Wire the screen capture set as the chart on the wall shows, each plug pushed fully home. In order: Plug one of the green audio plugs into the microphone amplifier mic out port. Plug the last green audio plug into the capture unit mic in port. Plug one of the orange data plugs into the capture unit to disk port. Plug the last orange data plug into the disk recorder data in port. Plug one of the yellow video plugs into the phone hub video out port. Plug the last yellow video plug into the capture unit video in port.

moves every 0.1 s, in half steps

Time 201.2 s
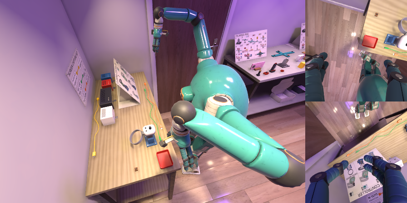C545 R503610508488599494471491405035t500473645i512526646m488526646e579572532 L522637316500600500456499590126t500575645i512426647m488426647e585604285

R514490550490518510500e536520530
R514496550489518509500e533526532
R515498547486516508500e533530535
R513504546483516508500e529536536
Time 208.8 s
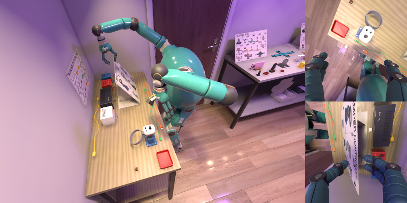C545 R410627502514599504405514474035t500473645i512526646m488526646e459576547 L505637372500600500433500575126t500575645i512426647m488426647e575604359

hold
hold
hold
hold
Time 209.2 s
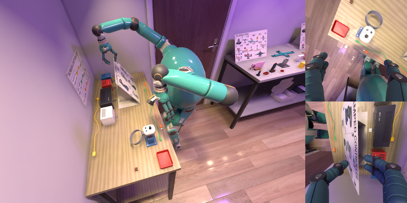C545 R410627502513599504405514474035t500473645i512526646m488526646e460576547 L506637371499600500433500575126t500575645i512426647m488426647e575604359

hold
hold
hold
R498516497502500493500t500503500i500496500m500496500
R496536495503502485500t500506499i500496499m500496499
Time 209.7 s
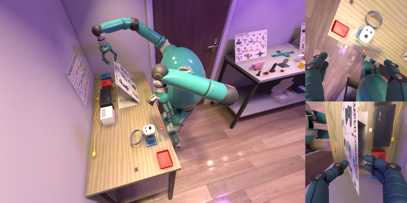C545 R410628502515599504405516474034t500474645i512525646m488525646e459577546 L506637372499600500433499575126t500575645i512426647m488426647e575604359

R497556492505502478500t500502500i500498500m500498500
R501564492507502477500t500506498i500495499m500495499
R509564495505502483500t500513495i500489497m500489497
R514554502t500501500i500499500m500499500e495510509
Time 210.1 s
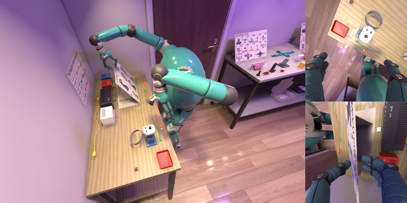C545 R411641500530595508408531476019t500482643i512519645m488519645e453586541 L506637371500600500433500575126t500575645i512426647m488426647e575604359

R515540506t500495503i500503502m500503502
R512526503i500506502m500506502
R506516501
hold
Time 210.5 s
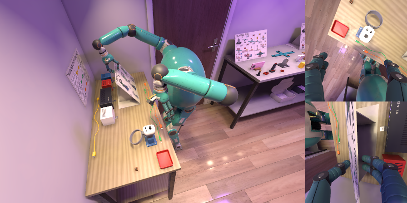C545 R413647501530595508408531476026t500478646i512521646m488521646e453586544 L506637372499600500433500575126t500575645i512426647m488426647e575604359

Rt500499500
hold
Rt500505500i500496500m500496500
hold
Rt500506500i500495500m500495500
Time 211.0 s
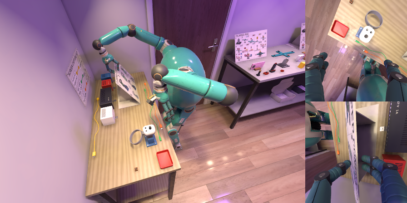C545 R413647501530595508408531476022t500481646i512520646m488520646e453586544 L506637372499600500433500575126t500575645i512426647m488426647e575604359

Rt500506500i500495500m500495500
Rt500506500i500495500m500495500
Rt500506500i500495500m500495500
Rt500506500i500495500m500495500
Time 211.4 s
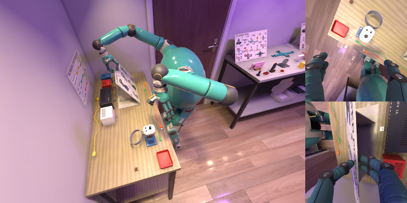C545 R413647501530595508408531476011t500487646i512515646m488515646e453586544 L506637372499600500433500575126t500575645i512426647m488426647e575604359

Rt500506500i500495500m500495500
Rt500500499i500495500m500495500
Ri500495500m500495500
R500500500t500499499i500495500m500495500
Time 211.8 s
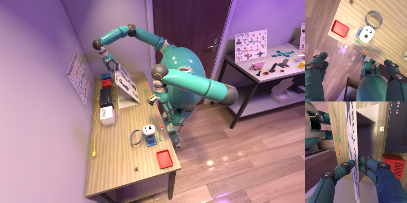C545 R413647501530595508408531476002t500489646i512508647m488508647e453586544 L506637372499600500433500575126t500575645i512426647m488426647e575604359

R503500500t500503499i500499499m500500499
R507498502t500509497i500496498m500496498
R514498504t500514494i500492496m500492496
R517498505t500515493i500488495m500488495
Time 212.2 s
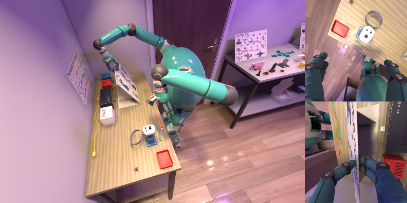C545 R415647501530595507408531476000t500492645i512508646m488508646e453585546 L506637372499600500433500575126t500575645i512426647m488426647e575604359

R519500505i500488494m500488494
R519502505
R519502505
R519500505
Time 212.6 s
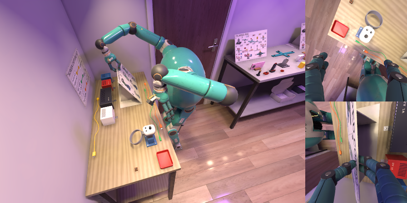C545 R418647502530595508408531476000t500492645i512507646m488507646e455583549 L506637372500600500433500575126t500575645i512426647m488426647e575604359

R519500505
R519500505
R517500505
R514502504
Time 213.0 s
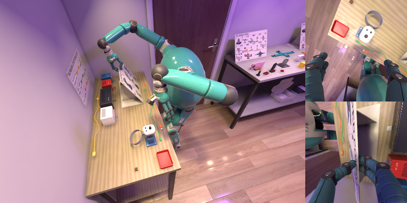C545 R422647504530595508408531476000t500492645i512507646m488507646e456581552 L506637372499600500433500575126t500575645i512426647m488426647e575604359

R511502501e497504510
R508502501e498506514
R504500502e497506510
R501500502e498502501
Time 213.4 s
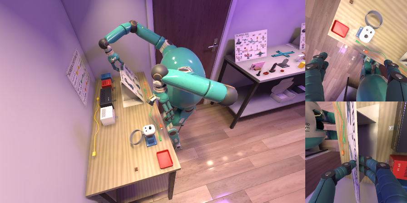C545 R424647504530595508408531476000t500492645i512507646m488507646e456582554 L506637372500600500433500575126t500575645i512426647m488426647e575604359

hold
hold
Rt500510495i500491496m500491496
Rt500503499i500497499m500497499
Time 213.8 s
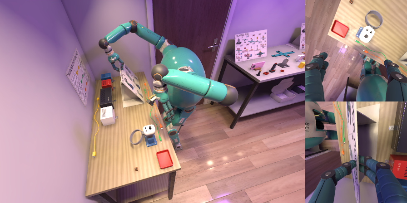C545 R424647504530595508408531476000t500492645i512507646m488507646e456582554 L506637372500600500433500575126t500575645i512426647m488426647e575604359

Rt500499500i500501500m500501500
Rt500498500i500502500m500502500
Rt500497500i500503500m500503500
Rt500496500i500504500m500504500
Rt500492500i500508500m500508500
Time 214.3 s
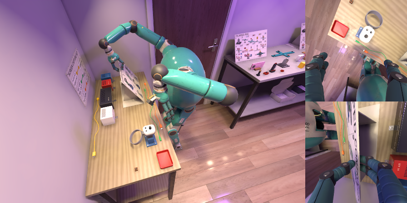C545 R424647504530595508408531476006t500489645i512512647m488511646e456582554 L506637372499600500433500575126t500575645i512426647m488426647e575604359

Ri500509500m500509500
Rt500495500i500505500m500505500
hold
R500498500
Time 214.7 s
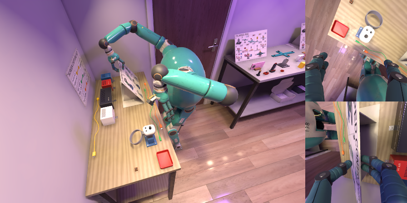C545 R424647504530595508408531476020t500482645i512519647m488518646e456582554 L506637372499600500433500575126t500575645i512426647m488426647e575604359

R496490498
R493476498500500503500
R492452496499500508500
R498434497495500517500
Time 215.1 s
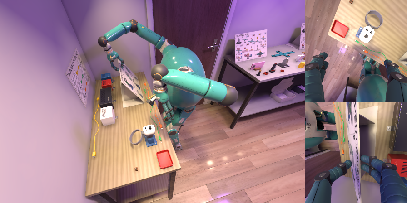C545 R423643504529595507408530476020t500482645i512519647m488518646e457580554 L506637372500600500433500575126t500575645i512426647m488426647e575604359

R530436499494500525500
R567454503492500529500e563440563 Le500502500
R590484507493500526500e569448573
R598516511495500522500e558468569
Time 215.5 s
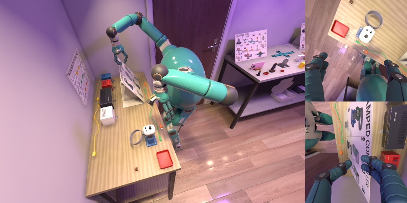C545 R431632503511599503404511475020t500482645i512519647m488518646e468569565 L506637372499600500433499575126t500575645i512426647m488426647e575604359

R593540510497500515500e541484554
R587560510496500508500e527494537
R577568507498500504500
R569578506
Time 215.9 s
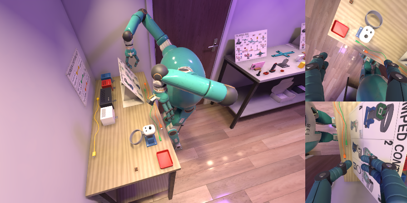C545 R452644505499600500403499475020t500482645i512519647m488518646e475567574 L506637372500600500433500575126t500575645i512426647m488426647e575604359

R559584504
R554590503
R544594504e476508473
R534596501499500498500e469512461
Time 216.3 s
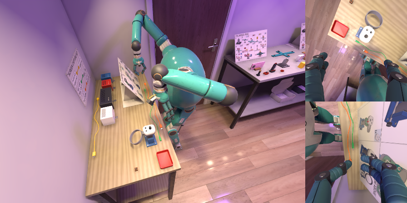C545 R464663506499600501403500475020t500482645i512519647m488518646e471569570 L506637372499600500433500575126t500575645i512426647m488426647e575604359

R523598500e461520452
R514600499e455528444
R510594500499500498500e457532442
R506580498
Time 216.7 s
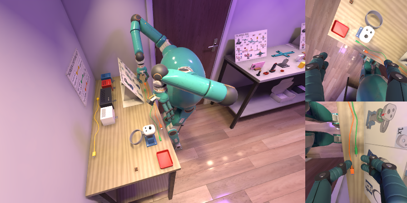C545 R467684506500600500403500475020t500482645i512519647m488518646e462574559 L506637372499600500433500575126t500575645i512426647m488426647e575604359

R504562499
R502542499
R500522500
R500506500
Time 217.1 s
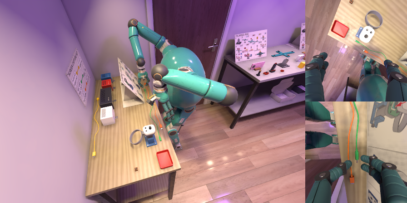C545 R468694505500600500403500475020t500482645i512519647m488518646e457579552 L506637372499600500433500575126t500575645i512426647m488426647e575604359

hold
hold
R500510500
R499522498
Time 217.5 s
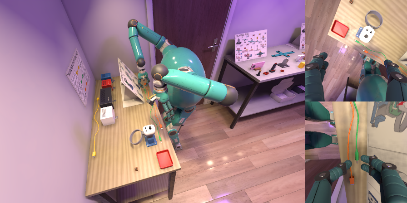C545 R468696505500600500403500475020t500482645i512519647m488518646e457580552 L506637372499600500433500575126t500575645i512426647m488426647e575604359

R497534500
R497540500500502500500
R499542498e482530474
R499536498e485524478
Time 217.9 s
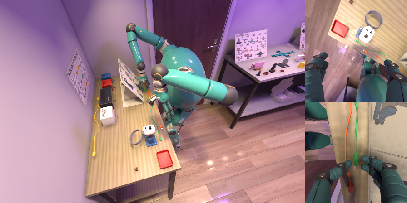C545 R467704505500600500403500476020t500482645i512519647m488518646e453585548 L506637372499600500433500575126t500575645i512426647m488426647e575604359

R500526500
R500518500
R500510500
Rt500499501
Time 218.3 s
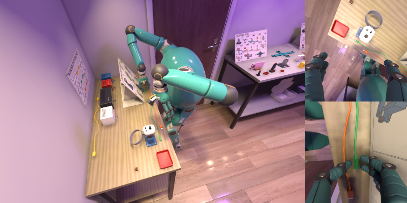C545 R467707505499600500403499476019t500482645i512517646m488517646e452588546 L506637372499600500433500575126t500575645i512426647m488426647e575604359

R500504500t500504501i500497501m500497501
hold
Rt500505500i500496500m500496500
Rt500506500i500495500m500495500
Rt500506500i500495500m500495500
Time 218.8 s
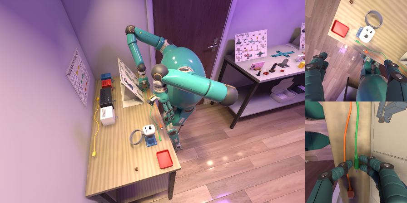C545 R467707505500600500403500476012t500485646i512514647m488514646e452588546 L506637372500600500433500575126t500575645i512426647m488426647e575604359

Rt500506500i500495500m500495500
Rt500507499i500495500m500495500
Rt500505498i500497499m500498499
Rt500509495i500494497m500495497
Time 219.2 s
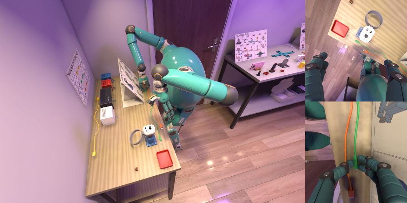C545 R468707505500600500403500476007t500486647i512511647m488511647e452588546 L506637372499600500433500575126t500575645i512426647m488426647e575604359

Rt500514493i500491496m500492496
Rt500515493i500491496m500491496
Rt500514494
R497500500
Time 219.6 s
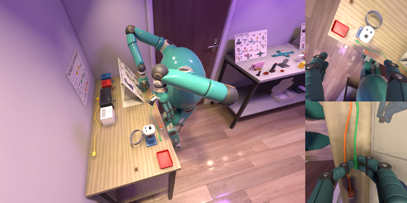C545 R467707505500600500403500476006t500488645i512510646m488510646e451588546 L506637372499600500433500575126t500575645i512426647m488426647e575604359

R497494500e499502511
R497482500e500500528
R500470500e507490531
R500456500
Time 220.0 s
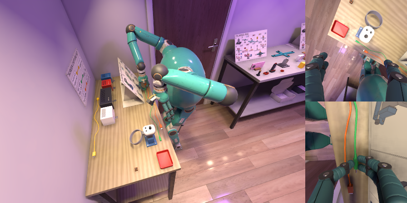C545 R467702505500600500403500476005t500488645i512510646m488510646e452588550 L506637372499600500433499575126t500575645i512426647m488426647e575604359

R500444500
R500428500
R498410501
R497398500
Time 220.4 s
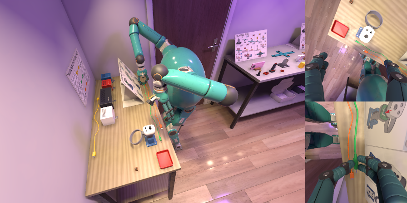C545 R467685505500600500403500476005t500488645i512511646m488510646e459578559 L506637372499600500433499575126t500575645i512426647m488426647e575604359

R497396500
R496396498500498500500e551460548
R495396494
R494396487504496502500
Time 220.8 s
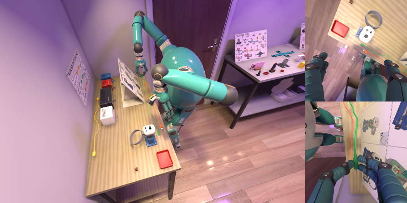C545 R466662504500600499403500475005t500488645i512511646m488510646e470570570 L506637372499600500433499575126t500575645i512426647m488426647e575604359

R495400481509494505500
R493400475515490509500
R493400469515490509500e512478470
R494400467515490509500e498490468
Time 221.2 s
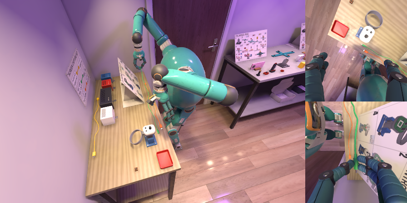C545 R465643500494600507405497469005t500488645i512511646m488510646e475564567 L506637371499600500433500575126t500575645i512426647m488426647e575604359

R492402468513490510500e491496463
R490404462513490510500t500512495i500490496e496490450
R488410453513490510500
R485424440512484511500
